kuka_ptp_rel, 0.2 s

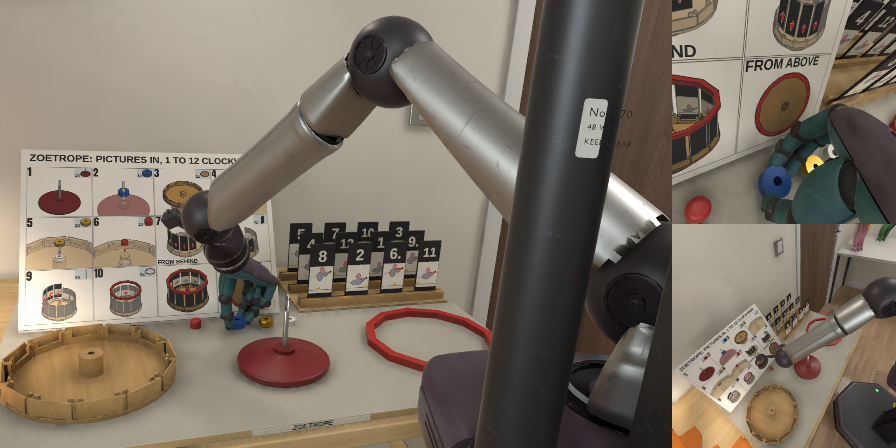R joints -44 61 10 71 -59 55 123, 542 398 28, 6 8 -100, 82 -57 0, 22, tips 15 26 124, 24 63 125, 6 62 125, -10 41 57, -21 41 52. Torso joints 698. Base. Camera -407 314 460, 96 -7 -26, -5 -100 8

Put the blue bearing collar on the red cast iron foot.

PTP_REL {A1 1.07, A2 -4.52, A3 0.49, A4 3.93, A5 -0.49, A6 -1.64, A7 -3.13}
GRIP(6.3)
SET_ring({ring_x -1.0, ring_y 0.7, ring_z -0.4})
